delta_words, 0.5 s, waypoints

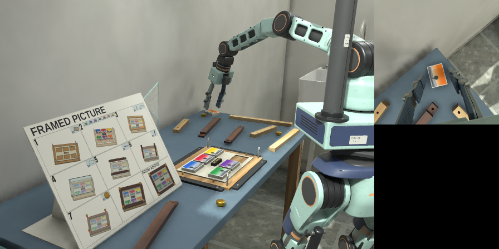R 130 466 1877, -19 95 24, 81 2 59, 61. Base. Camera 516, 1 29 96, 100 -2 0

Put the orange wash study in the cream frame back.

R down 22 near 1 B500500500
